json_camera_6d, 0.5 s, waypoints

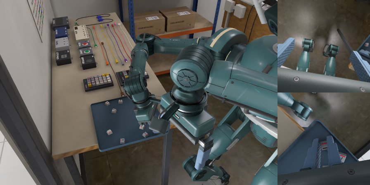R 67 133 834, 37 77 52, -26 63 -73, 14. L 98 118 506, 4 77 64, -53 -53 67, 110. Base. Camera 1465, -4 -77 -64
{"right": {"position": [0.067, 0.133, 0.834], "rotation": [0.891, -0.136, -0.434, -0.262, 0.627, -0.734], "gripper": 0.014}, "left": {"position": [0.098, 0.118, 0.506], "rotation": [-0.849, 0.362, -0.385, -0.527, -0.528, 0.666], "gripper": 0.110}, "base": [0.000, 0.000, 0.000]}

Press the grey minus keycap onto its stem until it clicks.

{"right": {"position": [0.047, 0.067, 0.858], "rotation": [0.910, -0.188, -0.371, -0.176, 0.635, -0.752], "gripper": 0.009}, "left": {"position": [0.098, 0.118, 0.506], "rotation": [-0.849, 0.362, -0.385, -0.527, -0.528, 0.666], "gripper": 0.110}, "base": [0.000, 0.000, 0.000]}
